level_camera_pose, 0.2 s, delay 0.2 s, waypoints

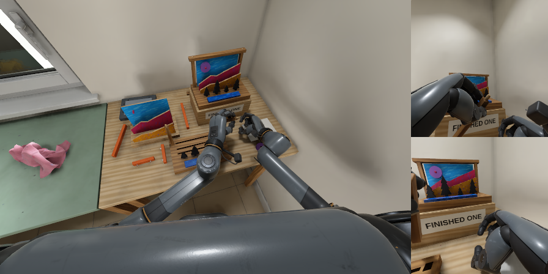R 169 589 443, -61 71 35, 30 -20 93, 11, tips 18 27 108, 26 65 109, 6 44 75, -13 41 66. L 105 465 378, 58 48 66, 27 65 -71, 8, tips 16 -35 124, 25 -60 125, 6 -59 124, -14 -43 56. Base. Head -4 57. Camera 638, 0 84 54, 100 0 0
R542647361439571535530480593011t500500500i500500500m500500500r500500500 L526616345558548566527565429008t500500500i500500500m500500500r500500500 B500500500 E500500

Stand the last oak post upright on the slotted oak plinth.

R543648361440572535530480593011i500501500 L527618346568552552530545416000t504474489i499516493m500511494
